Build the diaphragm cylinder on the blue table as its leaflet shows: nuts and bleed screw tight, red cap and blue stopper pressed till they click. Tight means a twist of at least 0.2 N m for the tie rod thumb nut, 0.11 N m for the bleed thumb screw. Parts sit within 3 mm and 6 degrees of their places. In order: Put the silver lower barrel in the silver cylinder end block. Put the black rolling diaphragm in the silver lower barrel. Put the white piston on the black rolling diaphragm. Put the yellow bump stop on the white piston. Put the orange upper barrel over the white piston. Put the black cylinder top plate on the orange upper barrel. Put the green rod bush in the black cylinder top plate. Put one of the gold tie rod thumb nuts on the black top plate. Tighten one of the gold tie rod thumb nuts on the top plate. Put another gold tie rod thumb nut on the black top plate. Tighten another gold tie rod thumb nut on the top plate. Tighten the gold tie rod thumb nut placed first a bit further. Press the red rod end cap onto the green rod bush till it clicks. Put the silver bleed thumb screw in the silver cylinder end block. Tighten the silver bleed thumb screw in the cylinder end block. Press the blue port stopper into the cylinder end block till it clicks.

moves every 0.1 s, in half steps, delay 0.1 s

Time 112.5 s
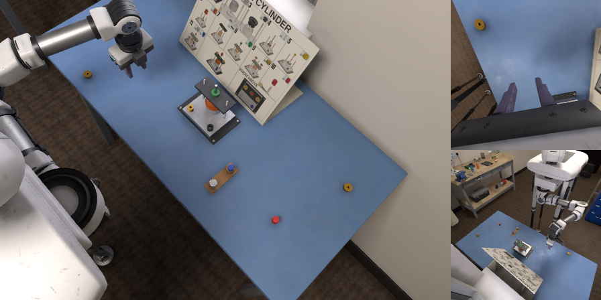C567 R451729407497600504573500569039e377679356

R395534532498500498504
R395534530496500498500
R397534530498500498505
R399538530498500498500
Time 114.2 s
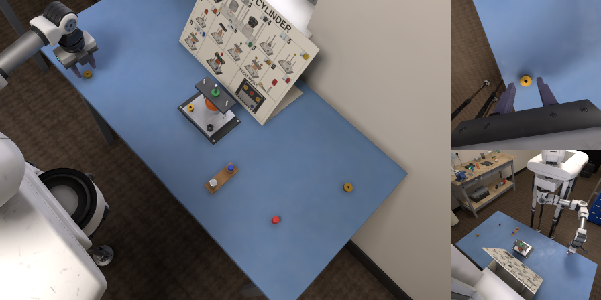C567 R410751418500600500573501568044e363691341

R498530500
R498520500
hold
hold
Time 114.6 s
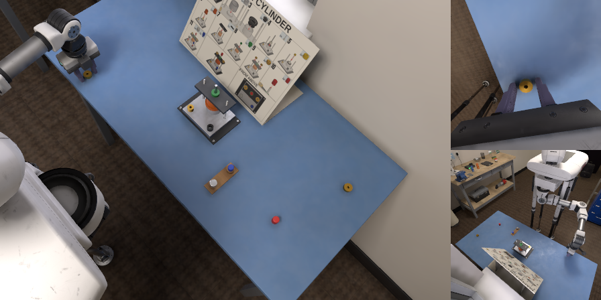C567 R410756418499600499573501568039e364694341

R500498500500500500480
hold
hold
hold
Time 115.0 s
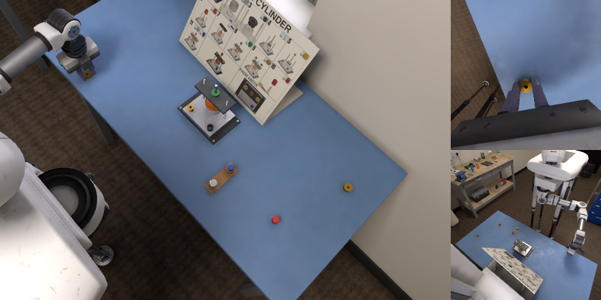C567 R410756418499600499573501568024e364694341

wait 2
R512480496
R528460491
R558450481e506484510
R583454470
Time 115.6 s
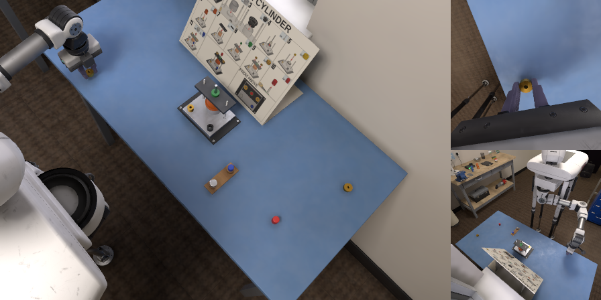C567 R414751417499600500573501568024e364692342

R599456466
R603458466
R603460464500500498500
R603460464
